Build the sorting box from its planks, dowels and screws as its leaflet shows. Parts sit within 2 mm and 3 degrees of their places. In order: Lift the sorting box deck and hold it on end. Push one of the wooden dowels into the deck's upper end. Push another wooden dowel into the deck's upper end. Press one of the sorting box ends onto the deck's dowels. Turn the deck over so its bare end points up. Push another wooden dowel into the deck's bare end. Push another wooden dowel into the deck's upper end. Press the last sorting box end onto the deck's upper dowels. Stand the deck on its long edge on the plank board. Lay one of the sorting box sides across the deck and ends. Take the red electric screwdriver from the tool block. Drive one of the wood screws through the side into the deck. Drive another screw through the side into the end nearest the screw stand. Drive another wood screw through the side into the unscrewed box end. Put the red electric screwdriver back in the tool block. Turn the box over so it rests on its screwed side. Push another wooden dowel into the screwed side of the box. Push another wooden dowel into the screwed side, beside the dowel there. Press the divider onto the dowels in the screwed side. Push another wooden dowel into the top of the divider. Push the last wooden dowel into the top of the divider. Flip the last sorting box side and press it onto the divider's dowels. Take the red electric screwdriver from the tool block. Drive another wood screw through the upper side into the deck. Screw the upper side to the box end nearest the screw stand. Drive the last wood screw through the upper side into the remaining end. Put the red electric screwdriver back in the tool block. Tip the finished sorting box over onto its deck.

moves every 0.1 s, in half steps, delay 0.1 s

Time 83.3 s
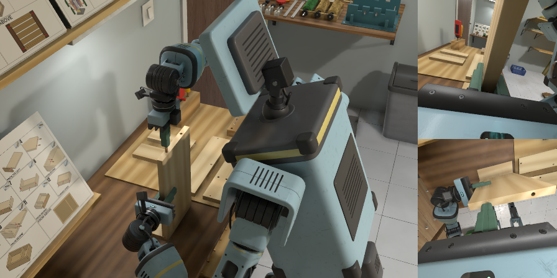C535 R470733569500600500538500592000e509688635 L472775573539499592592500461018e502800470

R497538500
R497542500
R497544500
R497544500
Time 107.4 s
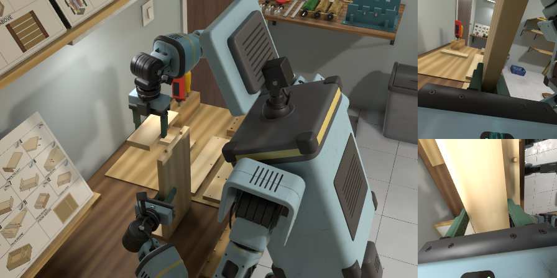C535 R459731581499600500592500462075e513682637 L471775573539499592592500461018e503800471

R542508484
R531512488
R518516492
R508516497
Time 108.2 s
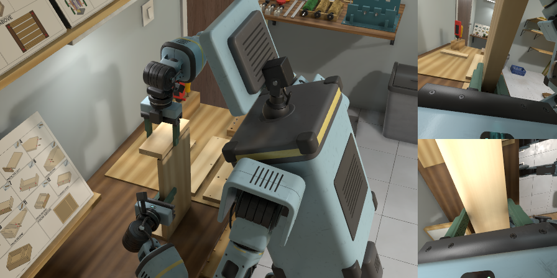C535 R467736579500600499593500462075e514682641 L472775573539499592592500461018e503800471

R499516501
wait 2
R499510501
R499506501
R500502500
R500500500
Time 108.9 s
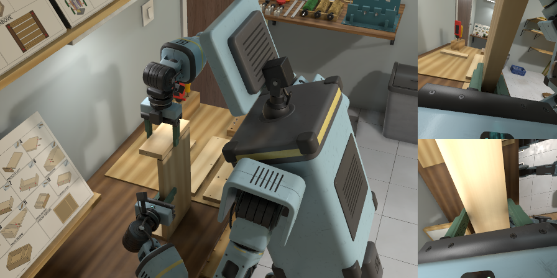C535 R467737579500600499593500462075e514683641 L472775573539499592592500461018e503800471

hold
R500500500500500500515
hold
hold
hold
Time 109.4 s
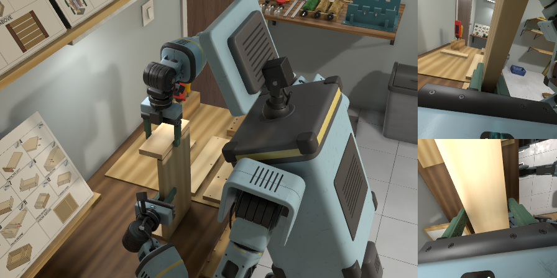C535 R467737579500600499593500462090e514683641 L471775573539499592592500461018e503800471

R499502501
R499518504
R502538507e499506507
R503558511501500499500
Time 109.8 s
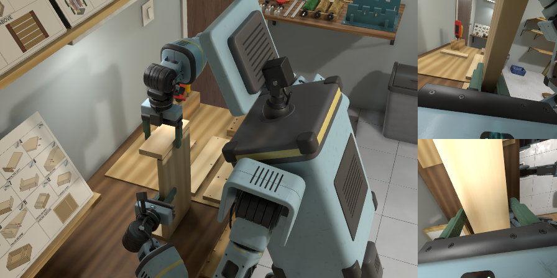C535 R467739579500600499593500462090e514683641 L472775573539499592592500461018e503800471

R506568514
R505562513
R502546507
R500536503
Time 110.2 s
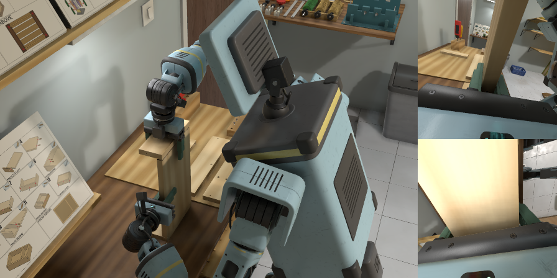C535 R468752582500600500593500462090e513687645 L471775573539499592592500461018e503800471

R500528500
R499532499
R497540500
R497542500
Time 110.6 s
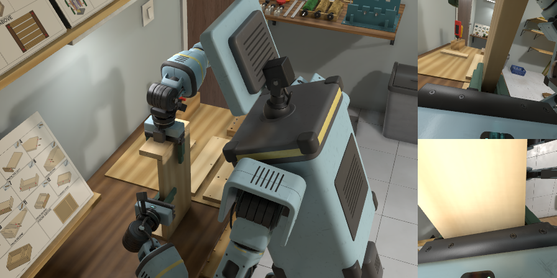C535 R469755582501600499593499462090e512689645 L472775573539499592592500461018e503800471

R497544500
hold
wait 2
R497532500
R497514500
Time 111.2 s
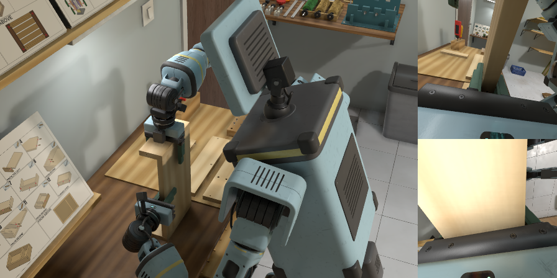C535 R469755582501600499593499462090e512690645 L472775573539499592592500461018e503800471

R497484500
R499448499
R501410499e521456489
R503398503e522454488
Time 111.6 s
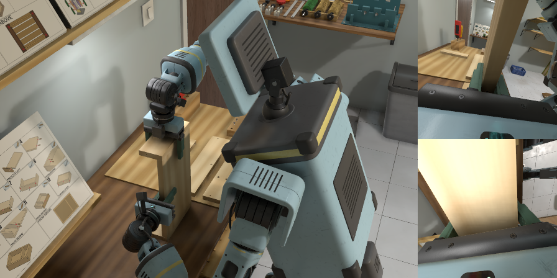C535 R468748582501600500593499462090e513688645 L472775573539499592592500461018e503801471

R508410518e527462503
R516432539
R531458567
R542480588
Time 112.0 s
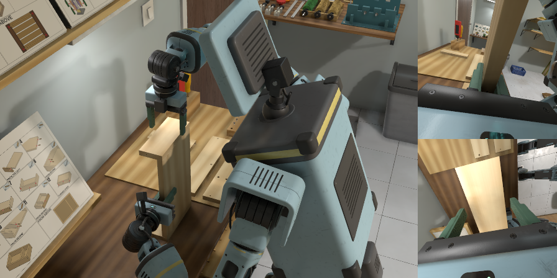C535 R471730588500600500593500462090e519680646 L472775573539499592592500461018e503801471

R545488599
R545490599e565506577 L497504497
R542496593e565508568 L497494494
R540504592e563516564 L495482490
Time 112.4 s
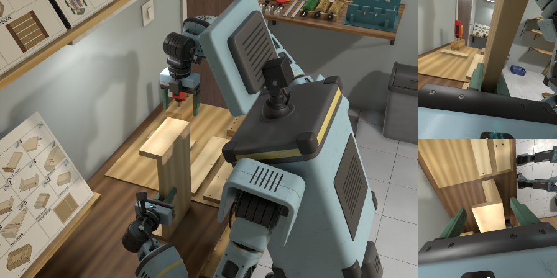C535 R479727606500600500593500462090e531680663 L471775573539499592592500461018e503801471

R537516584 L492458485
R534528575 L491440483503500500500
R529544565 L491440483497500503500
R523558557501500499511 L491448483486500506500
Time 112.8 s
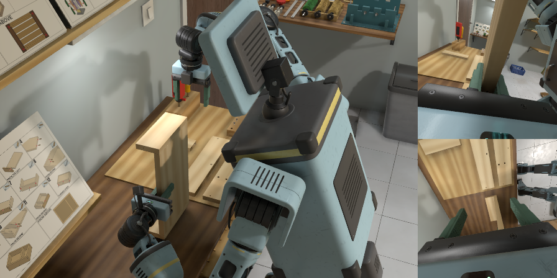C535 R488731626500600500593500462090e544685677 L470767569539502592592499461018e499798468

R517574546 L491460483474500514500
R513586539e524542530 L490468485464502518500
R510596534e519542526 L490474485460502520500
R508604529e514546524 L490474485460502520500
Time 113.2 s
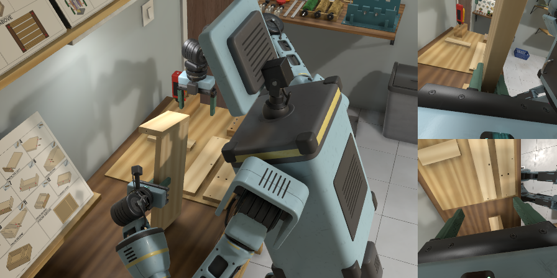C535 R491748636500600500593500463101e551695685 L468760566537530588592499461018e485787463

R508608527e512548522 L491478486460500520500
R507606525e506548517 L492482488460500520500
R507606525500502500500e509546517 L494494492460502520500
R508606527 L494500495460502520500
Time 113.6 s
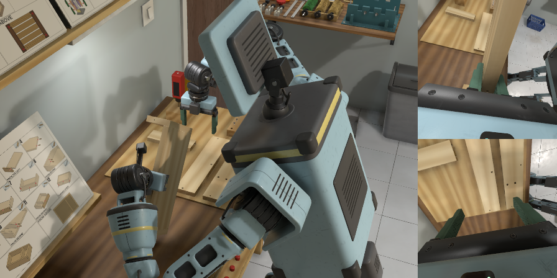C535 R493771642501600500593499462101e553705689 L466757563530564571592499462018e469771464

R508606527 L497512500458500521500
R507602525 L500520503458500521500
R506584520 L503528506458500519500e465448555
R506560514 L505530507458502519500e465432549
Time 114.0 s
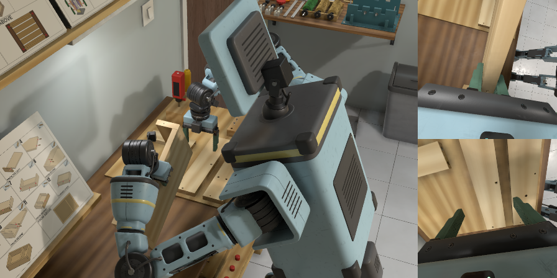C535 R495793647501600500592499462101e554715692 L466762563518588544592500462018e458760475

R503530508 L505530507458502519500e468426552
L503530506461500518500e474428555
L503522506469500515500e482440549
L500512503479502511500e490454540
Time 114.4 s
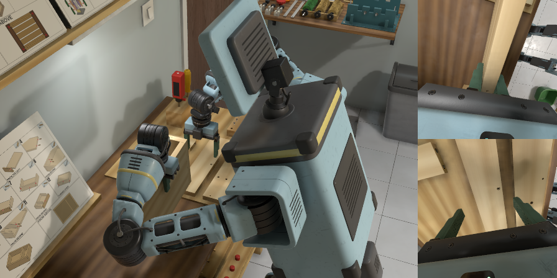C535 R495799649501600500592499462101e554719692 L466770564505599512592500462018e451745487

L500502500489500506500e495472523
hold
L501494499500500500500
hold
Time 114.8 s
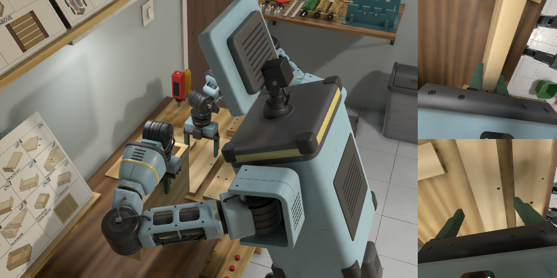C535 R495799649500600500592500462101e554719692 L466771565502600504593500462018e449740491

R501502501 L501494501499500501500
R503514506 L501494501
R505530510 L500494500499500501500
R509546514
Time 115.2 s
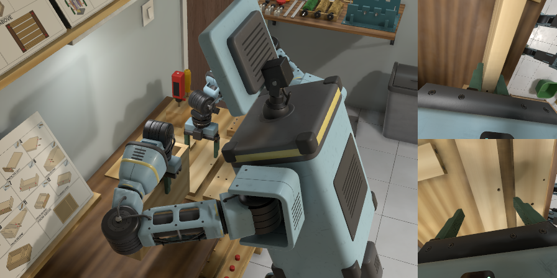C535 R495801649500600500592500462101e554719692 L466771565501600503592500462018e449740492

R511556518 L500494500499500501500
R510558515501502501500e501520501
R506550508e497516500
R501536501e493510499
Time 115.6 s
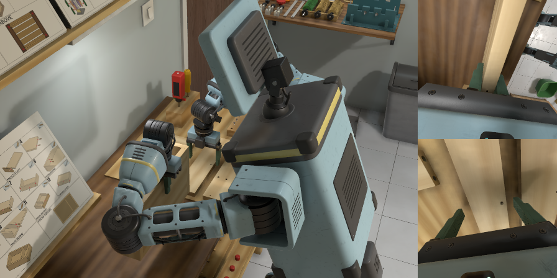C535 R497813653500600500592500461101e555724693 L466771565501600503592500462018e449740492

R500524500
R500510500
hold
hold
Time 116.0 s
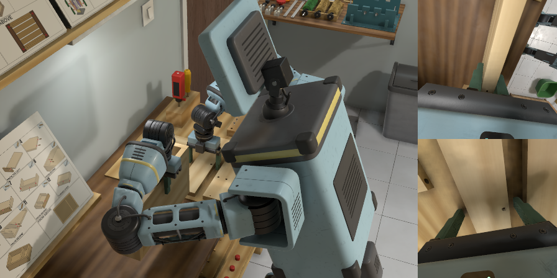C535 R497817653500600501592500461101e553726692 L466771565501600503592500462018e449740492

R500500500499500501460
R500500500499500501460
R501500499500500500460
R501500499500500500460
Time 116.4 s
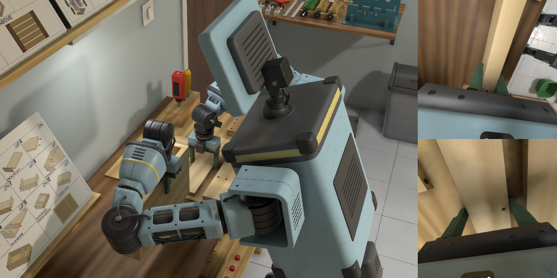C535 R497817653499600500592500461077e554726692 L466771565501600503592500462018e449740492

R500500500500500500490
R500500500500500500490
R500498500500500500490
R500488500
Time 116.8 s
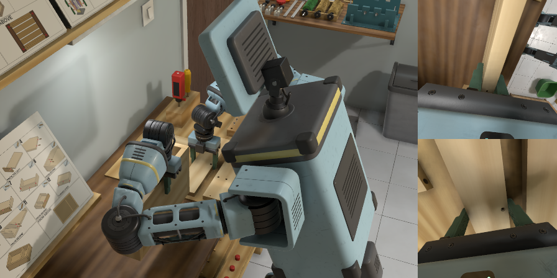C535 R497817653500600500592500461075e554726692 L466771565501600503592500462018e449740492

R500474500
R501456501
R505442507
R511438524
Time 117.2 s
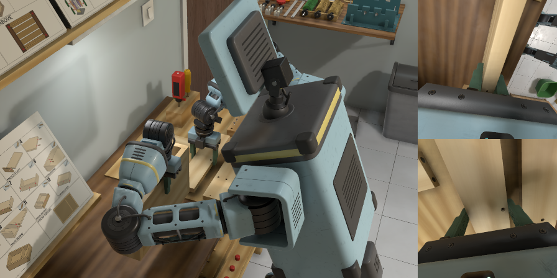C535 R497811653500600500592500461075e555724693 L466771565501600503592500462018e449740492

R519438542
R526442560
R529444568
R530446571e568488506
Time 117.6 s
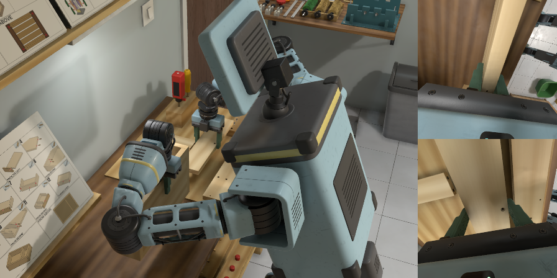C535 R501798663500600500592500461075e566720695 L466771565501600503592500462018e449740492

R529448568e558490502
R523460554
R517472538
R508482518
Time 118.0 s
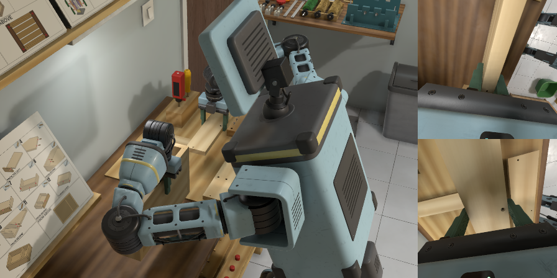C535 R507789676500600500592500461075e580719696 L466771565501600503592500462018e449740492

hold
hold
hold
B500497500
B500492500
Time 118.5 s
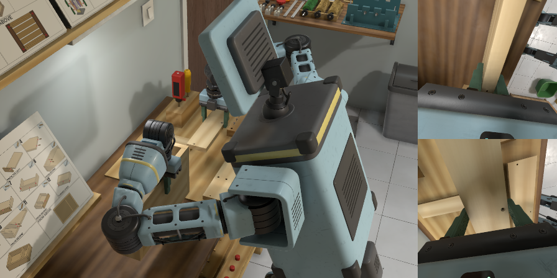C535 R507787678500600500592500461075e582719696 L466771565501600503592500462018e449740492

B500486500
B500481500
B500476501
B500473501
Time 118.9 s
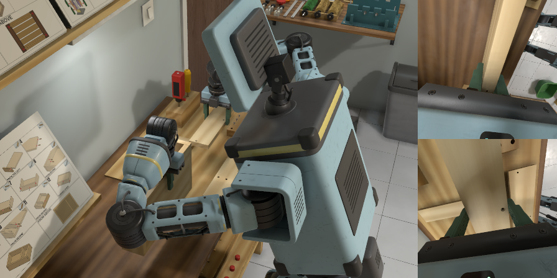C535 R510787684500600500592500461075e584719701 L469771571501600503592500462018e451740497

B499469501
B499466501
B500464501
B500464500
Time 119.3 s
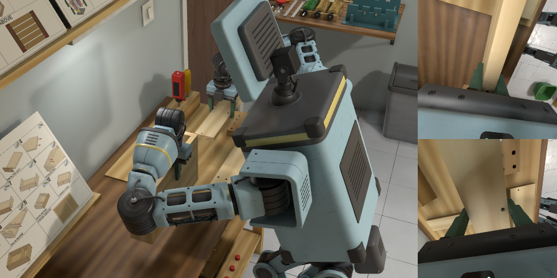C535 R515787696500600500592500461075e588719713 L474771583501600503593500462018e456740508

B500464500
B499465501
B499467501
B500470501
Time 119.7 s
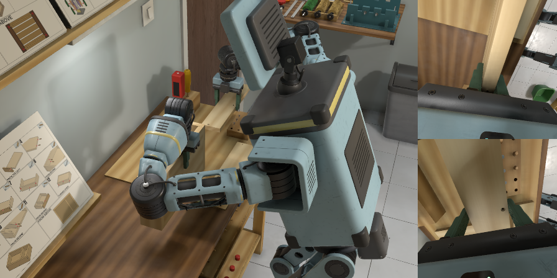C535 R520787710500600500592500462075e594719727 L480771597501600503593500462018e463740523

B500473501
B500477501
B500482500
B500487500
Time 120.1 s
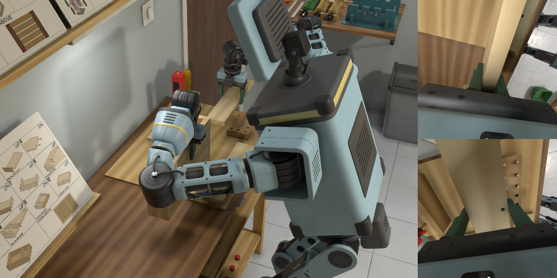C535 R524787721500600500592500462075e598719739 L484771607501600503593500463018e467740533

B500493500
hold
hold
hold
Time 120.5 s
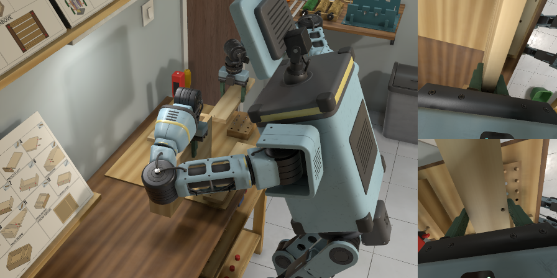C535 R525787723500600500592500462075e600719742 L485771610501600503593500463018e469740537

hold
hold
R500478506 L508494515e498486514
R499452510 L515496533e494472530
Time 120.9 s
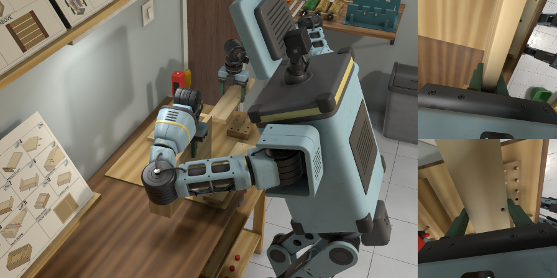C535 R525787723500600500592500462075e600719742 L485771610501600503593500463018e469740537

R498424520 L525496556e493458548
R498410526 L532498571501500501500e498466567
R497398527 L536498579e504480578
R497402524 L534500578503502500500e509494579
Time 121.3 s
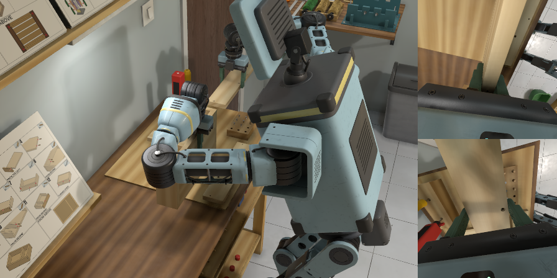C535 R525770728500600500592500462075e601716741 L491772623501600503593500463018e468733547

R495418520 L534500578e514498579
R498442514 L534498578e518498577
R500470508 L535498576e523496576
R500490503 L534502572503500500500e524498571
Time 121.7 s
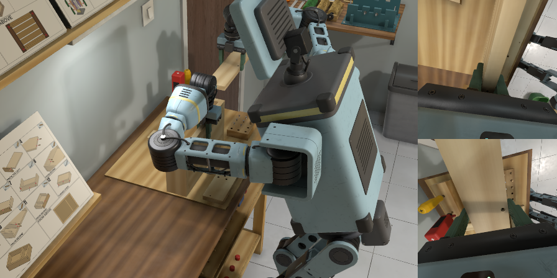C535 R524755732500600500592500462075e600711741 L498774640501600504593500462018e471733565

L528508561e522502556
L520516546e519506542
L512524528e514512524
R501498499 L508530512e507516510
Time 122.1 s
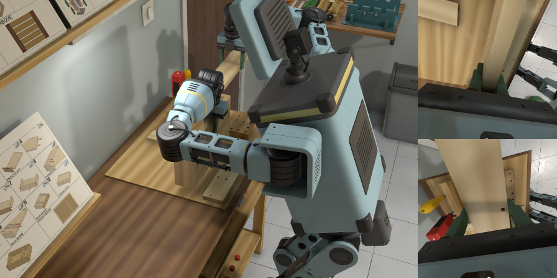C535 R524755732500600500592500462075e600711741 L503778652502600505593500462018e476734577

L503526503e503514500
L501520499e501512499
L500510500e500504500
L500506500e499504499
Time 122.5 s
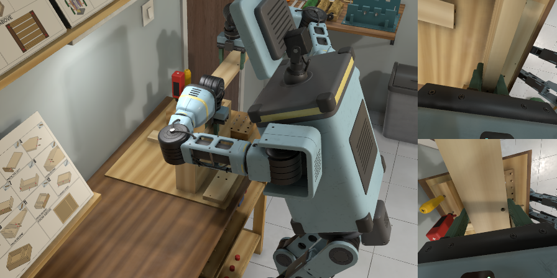C535 R524755732500600500592500462075e600711741 L504784653502600505593500462018e477738579

Le499500499
L501500499
hold
hold
hold
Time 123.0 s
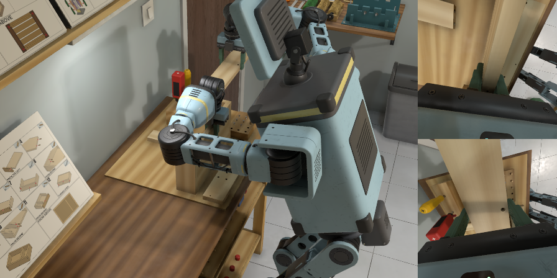C535 R524755732500600500592500462075e600711741 L504784653502600505593500462018e477738579

hold
hold
L500494500
hold
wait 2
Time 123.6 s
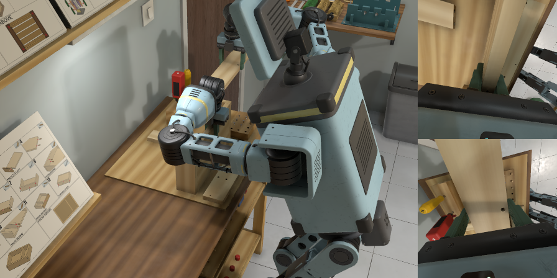C535 R524755732500600500592500462075e600711741 L504784653502600505593500462018e477738579

hold
hold
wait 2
L501500499500500500532
hold
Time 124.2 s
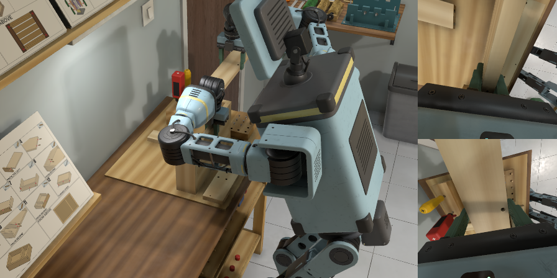C535 R524755732500600500592500462075e600711741 L504784653502600505593500462018e477738579

hold
L500500500
hold
hold
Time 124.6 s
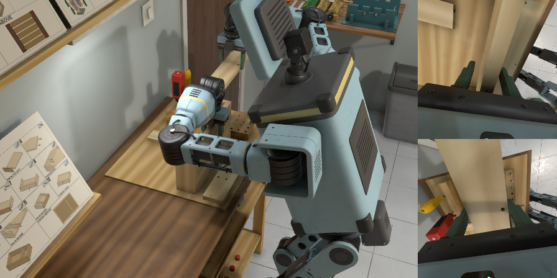C535 R524755732500600500592500462075e600711741 L504784653502600505593500462050e477738579

L500498500
L499482499
L499462499
L499434499
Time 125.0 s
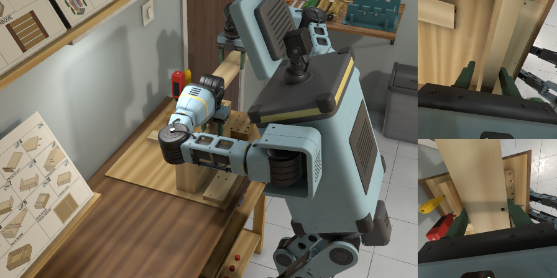C535 R524755732500600500592500462075e600711741 L504782653502600505593500462050e477737579

L498414496503500500500
L489422479514500494500
L476448458525500488540
L461472439538500483540
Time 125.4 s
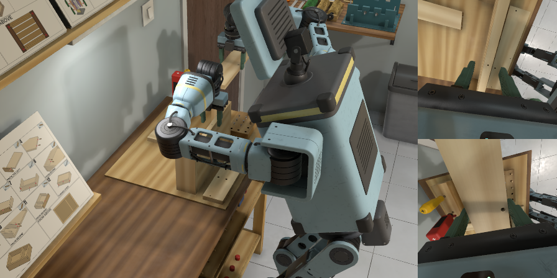C535 R524755732500600500592500462075e600711741 L502766650505599512593500462051e475730576

L453488427549500480540
L452496420553500478527
L453496418551500477500
L452494420550500478500
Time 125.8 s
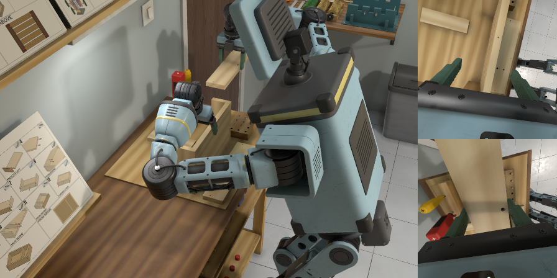C535 R524755732500600500592500462075e600711741 L493763634518587546593500462100e469742544

L452492420551500477500
R495498490 L456494424551502477500
R489500479 L458500428553502478500
R474504454 L465508440553500478500
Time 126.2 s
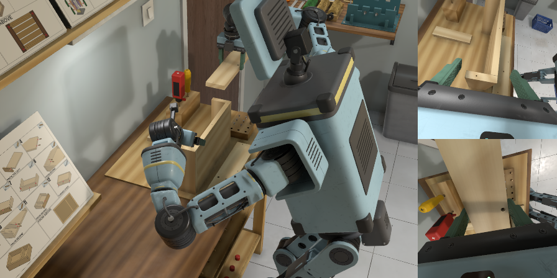C535 R523755730500600500592500462075e600711741 L483762617531560574592500462100e479755509

R462508429 L471518454551498477500
R454510414 L481530471551500477500
R450510410e430476487 L489538482551500477500
R448510409e427470482 L495534490545500481500
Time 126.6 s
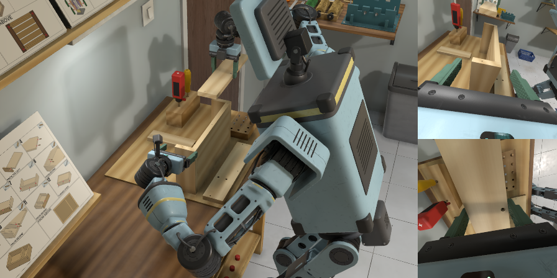C535 R515757715500600501592500462075e590708740 L478766608537522590592500462100e495766494

R450508407e421474476 L498526496532500486500
R450508407e420478472 L499514499518500492500
R450512407e417482466
R450510407e416484461
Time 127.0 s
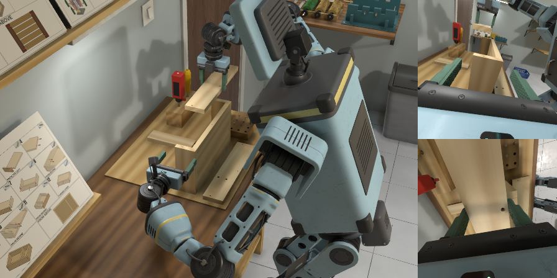C535 R504760695500600501592500462075e573703735 L477771607538500593593500462100e504778496

R448510406e418488456
R450510407e420488451
R451508411e424490446
R459508427e439498454
